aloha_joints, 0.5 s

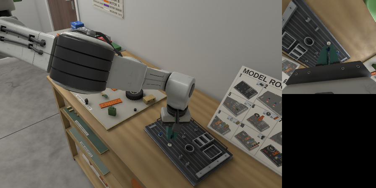R joints 83 97 -121 103 92 -58 -34, 703 -377 81, 0 1 -100, -78 63 1, 11. Torso joints 469. Base. Camera 270 -661 649, 55 58 -60, 74 -67 3
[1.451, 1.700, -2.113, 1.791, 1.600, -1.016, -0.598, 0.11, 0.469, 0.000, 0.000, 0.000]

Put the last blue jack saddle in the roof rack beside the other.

[1.443, 1.674, -2.131, 1.778, 1.566, -1.004, -0.591, 0.00, 0.469, 0.000, 0.000, 0.000]
